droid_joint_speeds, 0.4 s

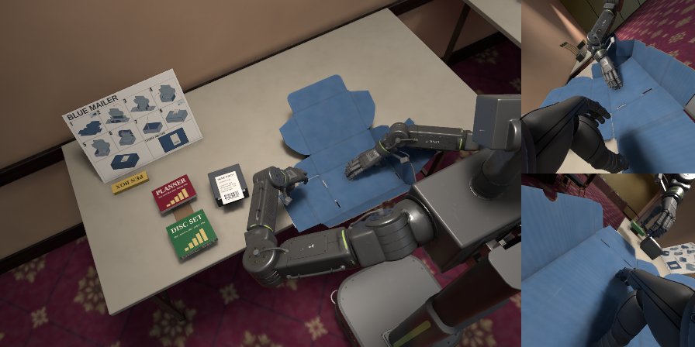R joints 30 29 -60 88 -114 52 134, 423 -33 756, 0 1 -100, 11 99 1, 81, tips 13 -32 88, 18 110 90, 4 113 89, -10 111 88, -26 104 71. L joints 36 64 -57 99 99 -51 -59, 443 249 860, 1 -3 -100, -26 97 -4, 62, tips 13 -2 105, 18 -77 106, 3 -77 105, -11 -77 102, -24 -78 90. Torso joints 771. Base. Camera -138 546 2112, 48 -15 -87, -43 -90 -9

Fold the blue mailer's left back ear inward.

[0.00, 0.00, 0.00, 0.00, 0.00, 0.00, 0.00, 0.00, 0.000, 0.000, 0.000, 0.000, 0.000, 0.000, 0.000, -0.006, 0.003, 0.000, 0.000, 0.000, 0.000, 0.000, 0.000, 0.20, -0.51, 0.00, -0.84, -0.03, -0.18, -0.30, 0.23, 0.000, 0.000, 0.000, 0.000, 0.000, 0.000, 0.000, 0.000, 0.000, 0.000, 0.000, 0.000, 0.000, 0.000, 0.000, 0.000, 0.000, 0.000, 0.000]
